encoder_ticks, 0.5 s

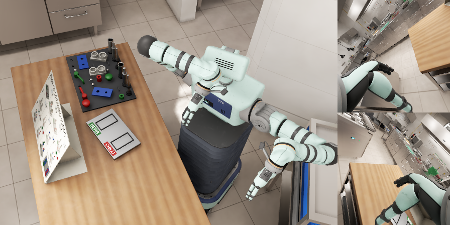R joints 146 46 -72 112 -115 118 -119, 346 23 334, -1 1 -100, 100 -3 -1, 81, tips 13 -10 103, 18 89 104, 3 90 105. L joints 11 100 37 118 128 -106 69, 417 378 265, 0 0 -100, -100 0 0, 81, tips 13 10 103, 18 -89 104, 3 -90 105. Torso joints 187. Base. Camera 1137 425 1544, -49 -33 -81, -62 78 6
3710,2575,1226,3322,737,3394,691,81,13,-10,103,18,89,104,3,90,105,2178,3186,2474,3386,3509,847,2838,81,13,10,103,18,-89,104,3,-90,105,187,0,0,2048

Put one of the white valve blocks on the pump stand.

3697,2760,1162,3337,713,3449,735,81,13,-10,103,18,89,104,3,90,105,2177,3185,2475,3386,3509,845,2838,81,13,10,103,18,-89,104,3,-90,105,187,0,0,2048
